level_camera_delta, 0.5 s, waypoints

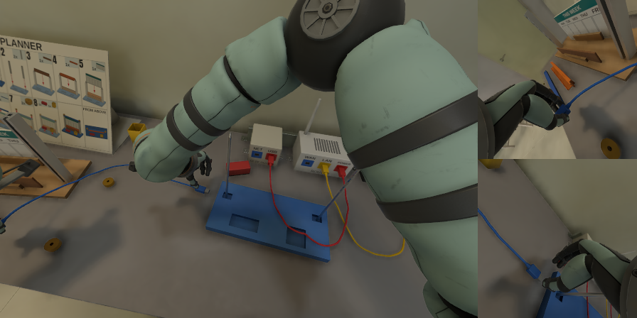R -69 423 316, 14 99 -5, 33 0 94, 32, tips 13 17 105, 17 61 106, 3 62 106. L -438 400 158, -1 100 -8, 99 0 -15, 12, tips 13 -27 104, 18 -52 105, 3 -51 105. Base. Camera 1250, 6 73 68, 100 -8 0

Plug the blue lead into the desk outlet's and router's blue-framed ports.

R494553507499496500500t500500500 L500500500500500500488t502484495i499509497m500506498 B500500500
